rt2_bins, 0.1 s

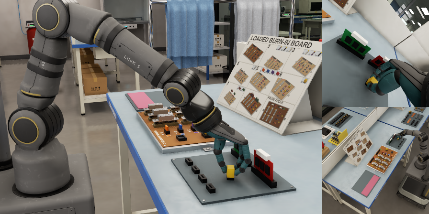R 474 -202 830, 0 0 -100, 95 -31 0, 11, tips 13 27 104, 17 51 105, 3 51 105. Base. Camera 143 -912 1185, 23 94 -26, 97 -25 -3

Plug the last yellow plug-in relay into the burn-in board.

0 126 138 136 128 128 132 255 128 128 128 128 128 128 128 128 128 128 128 128
